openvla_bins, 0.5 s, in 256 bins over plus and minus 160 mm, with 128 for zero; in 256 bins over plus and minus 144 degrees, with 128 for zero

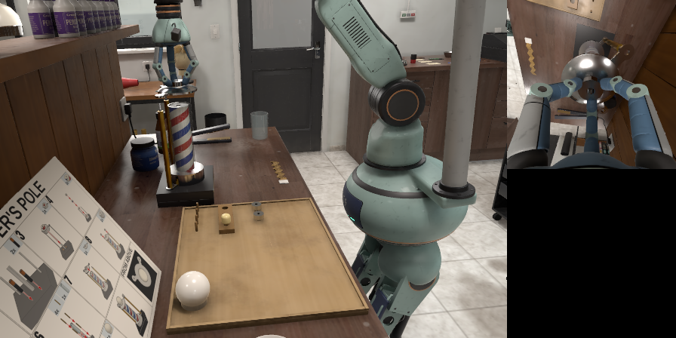R -200 -230 1013, 4 93 38, -98 -4 19, 30, tips 0 -24 146, 19 12 146, -19 12 145. Base. Camera 494, -3 -92 -39

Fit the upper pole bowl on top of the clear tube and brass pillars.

128 140 131 128 129 129 27 128 128 128 128 128 128 128 128 128 128 128 128
